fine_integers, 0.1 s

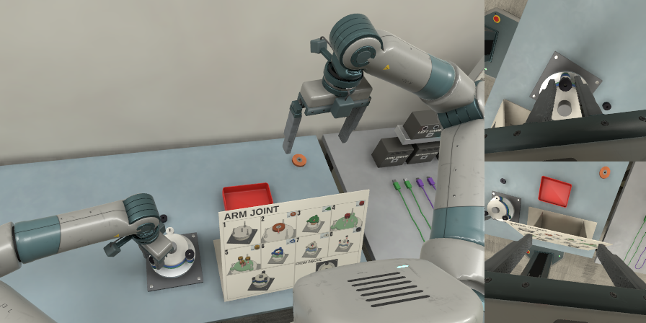R 487 -190 470, 0 0 -100, 0 -100 0, 128. L 455 211 111, 0 0 -100, 83 56 0, 37. Base. Camera 59 170 1079, 54 -24 -80, -29 -95 9
48662,-18998,46999,31409,-1,-31,12800,45500,21076,11144,-14670,-27756,46,3716,0,0,0

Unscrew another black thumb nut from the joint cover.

48672,-19001,46999,31405,-3,-23,12800,45503,21057,11156,-13172,-28496,50,3716,8,-12,-2
